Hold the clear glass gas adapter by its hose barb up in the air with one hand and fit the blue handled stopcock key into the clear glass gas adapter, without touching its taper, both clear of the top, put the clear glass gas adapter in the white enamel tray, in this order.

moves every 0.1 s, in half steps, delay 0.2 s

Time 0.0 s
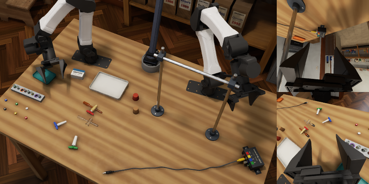C555 R407784462524553419404504474075 L603772417525575439596488525075

hold
R498502493501494509500
R498502482504484525496
R498504470510472539500
R497506459512464551500
R499510453514460558500
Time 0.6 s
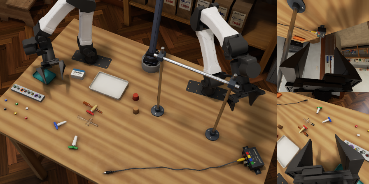C555 R407784460525556421405497468071 L603772417525575439596488525075

R500514451516458558496
R501516449518458559500
R501514449518460559497
R500512451518460559500
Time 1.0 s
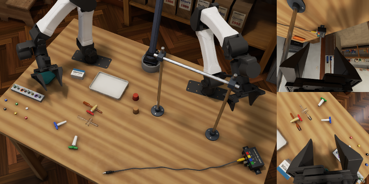C555 R408786452521571433422470444067 L603772417525575439596488525075

R498512451520462560500
R497510448519462562500
R499508449519460562496
R496508450521460560500
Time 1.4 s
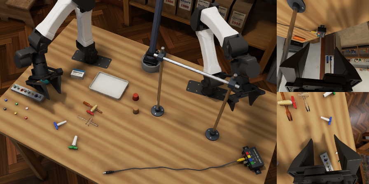C555 R408789443508584446453455424064 L603772417525575439596488525075

R496510450522462558500
R497510453525462557500
R501512454527462556497
R501512454530462555500
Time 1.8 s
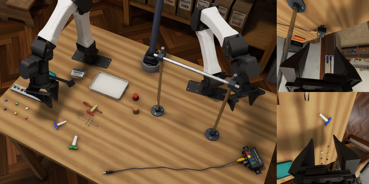C555 R409791434487589457491456411060 L603772417525575439596488525075

R504512453530460553500
R504512457530462548500
R503514461529466546500
R502518465525472538500
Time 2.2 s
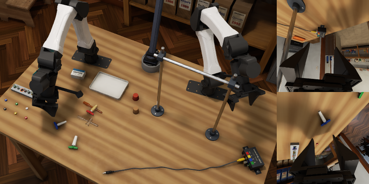C555 R409793425464587467526475407057 L603772417525575439596488525075

R501524466520476532500
R500532475514482522500
R500538487509490511500
R499532496
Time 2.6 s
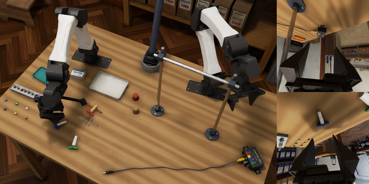C555 R409797420450582472545497411057 L603772417525575439596488525075

hold
hold
hold
R497532508502498501497
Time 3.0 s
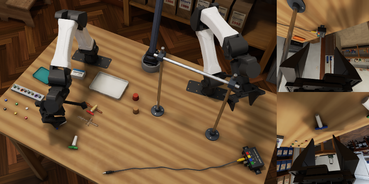C555 R409800418448581471547499412057 L603772417525575439596488525075

R495548509500500500500
R497556508
R495550502
R495538502
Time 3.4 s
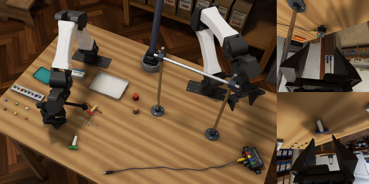C555 R409805419448580471547498412054 L603772417525575439596488525075

R496530505
hold
R500518506503498499500
R499518508503498499497
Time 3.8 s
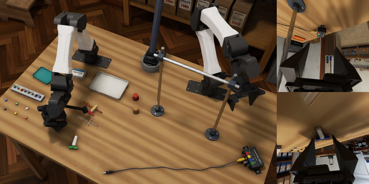C555 R408810418448580470547498412054 L603772417525575439596488525075

hold
R499518508503500499497
hold
R499518508503500499497
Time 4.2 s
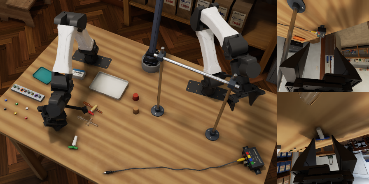C555 R408809418448580469548497412049 L603772417525575439596488525075

hold
R499518508503500499497
hold
R499518508503500497497
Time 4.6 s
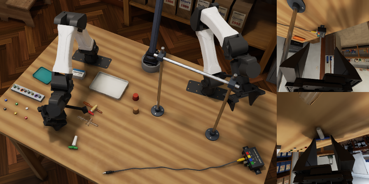C555 R408809418448580469548497412043 L603772417525575439596488525075

hold
R502518507503500497497
hold
R500518506503500497497
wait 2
R501476504503500499500 L481490517499506510497
R505438504500496500500 L461480533497512520492
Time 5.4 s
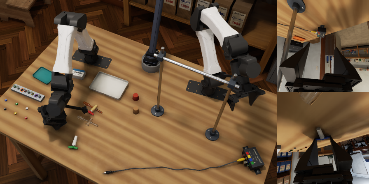C555 R408810418448580469548497412039 L603772417525575439596488525075

R537418511492478499500 L441474549497518528500
R574414519481458500500 L425472557499524534494
R607426533477444498500 L409476562504528537500
R624450545480438497500 L399480560510530539495
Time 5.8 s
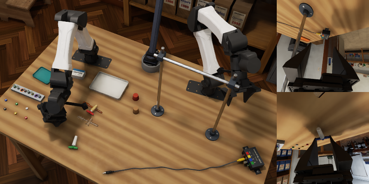C555 R410804420449580469551499414039 L597770422513577437598499519067

R625470554484434497500 L393486558512530538500
R621480559488434498500 L392492554517530538494
R616478561487436500500 L395498553519530538500
R616476561485436499500 L399504554521530537495
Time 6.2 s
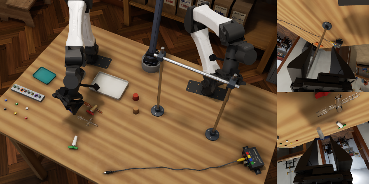C555 R432792427468575442579487440039 L579767433482580442597523502056

R620478569486434497500 L396510557525530538500
R620484575488432498500 L395514559529530538495
R619484577488432498500 L397512560529528538500
R617484579488432498500 L398510562529528538496
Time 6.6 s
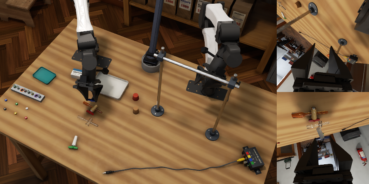C555 R454788439496570429596483478039 L560768443453578459588546489045

R615482578487432495500 L401508567529530538500
R614482580487432495500 L404508570529530538500
R612480581487432495500 L412506571527528537500
R607480582487434495500 L423506569526526534500
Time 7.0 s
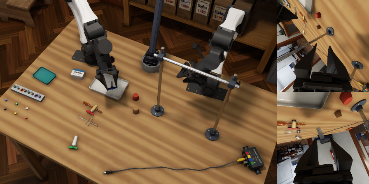C555 R476783452529563428596481522039 L541770453430570483572568484036

R598488576489438496500 L436504563524522529500
R590498571491442497500 L444508557519520526500
R576496560491452497500 L453514549516514516500
R565490550491460495500 L458522541511510506500
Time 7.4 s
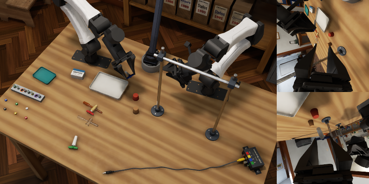C555 R496779467558556441578482560039 L525770465415553505552584486036

R551490541493468495500 L467524529
R537494534494474498500 L476524521
R524494521496482499500 L487518513503500499500
hold
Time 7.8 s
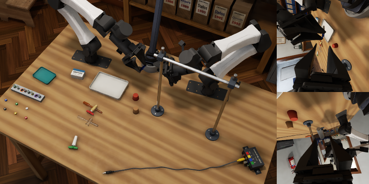C555 R508778476573552456559483579039 L517772473412546515545589489036

R509492503
hold
L497508501
L487514506501500503500
L476522513502500507500
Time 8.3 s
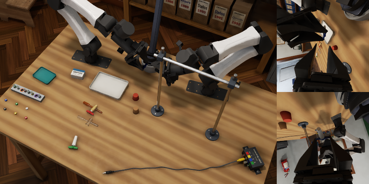C555 R510778479576552460554484583039 L516774474412546516545589489036

L468532519501502509500
L466534520501502509497
L471528517502500507500
L476522515501500503500
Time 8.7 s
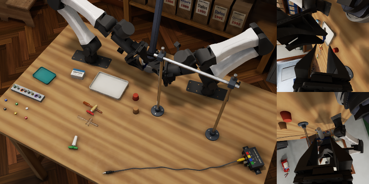C555 R510778479576552460554484583039 L512777476411542517541591489036

L483516513
L488512511
L495510507
hold
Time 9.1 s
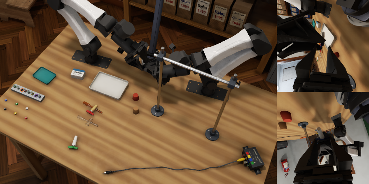C555 R510778479576552460554484583039 L507780479410539517538592489033

hold
L499502504
L497498503501498498467
L497498503
hold
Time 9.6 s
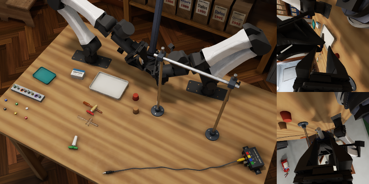C555 R510778479576552460554484583039 L506781480410539517538592489033

L500502500501500498500
hold
hold
R508492501499498497521 L499502502
R504492501501500498500
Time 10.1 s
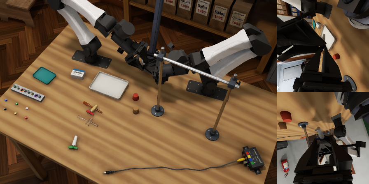C555 R510778479576552460554484583039 L506780480409539517537592489008

R486482510
R461470516498498499500
R434458507497496501500
R414456485500494506493
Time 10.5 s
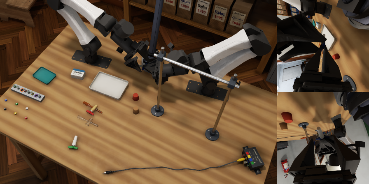C555 R508778480575553460554484582060 L506780480410539517538592489008

R406476455502492513500
R403502432503490516493
R411524416503490516500
R421534405504492514493
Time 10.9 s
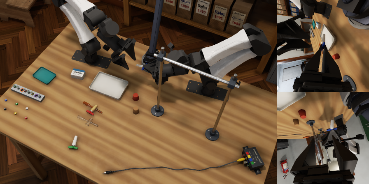C555 R492773475573557463552487584046 L506780480410539517538592489008

R429538393500494513500
R434542386496496511494
R439544390496498511500
R441546389498498512494
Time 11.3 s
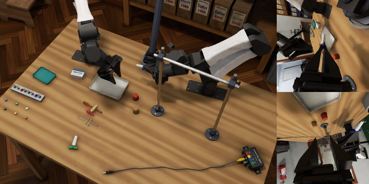C555 R477781457569565467549491587033 L506780480410539517538592489008

R439546390500498513500
R434544390499498515500
R433538399501500515500
R437532408501500515500
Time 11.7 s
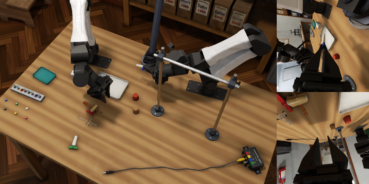C555 R466790436563570468549496587027 L506780480410539517538592489008

R447530427502500513500
R456532444503498510500
R470538471
R483542488502500505500
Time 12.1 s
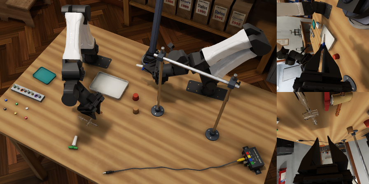C555 R456796420558575468548501588027 L506780480410539517538592489008

R491530495
hold
hold
hold
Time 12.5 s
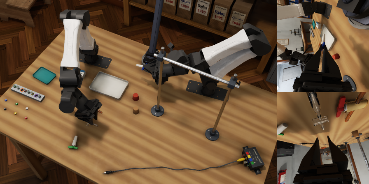C555 R454800417556576468548501588027 L506780480410539517538592489008

R498532506501500498497
R499548508498498495500
R501554511498498493497
R500548506
R499536502
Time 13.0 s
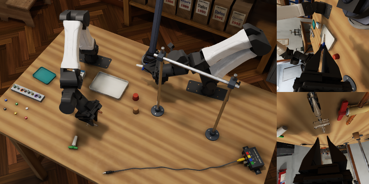C555 R454804418557575467548502588024 L506780480410539517538592489008

R501528503
R501520504
R501518504503498499477
hold
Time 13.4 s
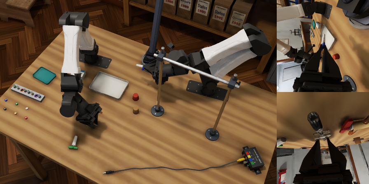C555 R453809418558574467548502588023 L506780480410539517538592489008

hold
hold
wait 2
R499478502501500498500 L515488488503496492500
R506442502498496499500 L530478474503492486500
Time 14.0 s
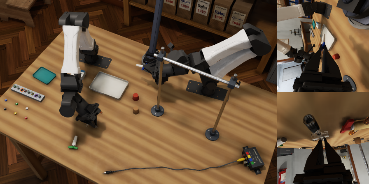C555 R454809418559574466548502588008 L506780480410539517538592489008

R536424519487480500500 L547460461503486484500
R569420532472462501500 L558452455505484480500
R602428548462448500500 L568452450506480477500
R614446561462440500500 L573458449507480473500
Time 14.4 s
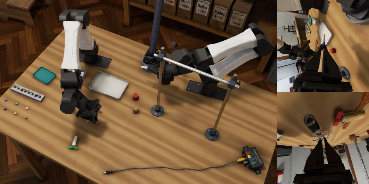C555 R457802421560574469542504591009 L513777475413548512548588494008

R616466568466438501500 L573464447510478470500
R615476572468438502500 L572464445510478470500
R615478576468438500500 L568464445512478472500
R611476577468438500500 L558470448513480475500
